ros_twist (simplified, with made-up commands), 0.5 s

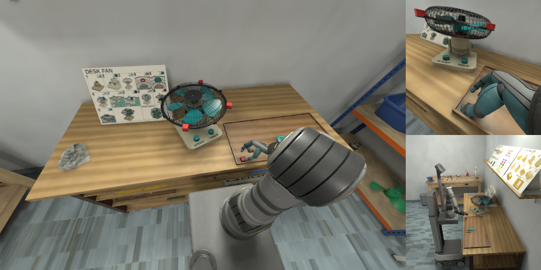R 283 -86 65, -5 57 -82, 100 9 0, 19, tips 13 17 104, 13 62 105, 5 37 62. Base. Head -9 53. Camera 13 147 606, 60 -9 -79, -15 -99 0

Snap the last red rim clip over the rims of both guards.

twist: {linear: {x: 0.002, y: -0.006, z: -0.062}, angular: {x: 0.00, y: 0.00, z: 0.00}}
gripper: {position: 0.020}
thumb: {thumb_x: 0.000, thumb_y: 0.000, thumb_z: 0.000}
index: {index_x: 0.000, index_y: 0.000, index_z: 0.000}
middle: {middle_x: 0.000, middle_y: 0.000, middle_z: 0.000}
cmd_vel: {linear: {x: 0.000, y: 0.000}, angular: {z: 0.000}}
head: {pan: 0.00, tilt: 0.00}
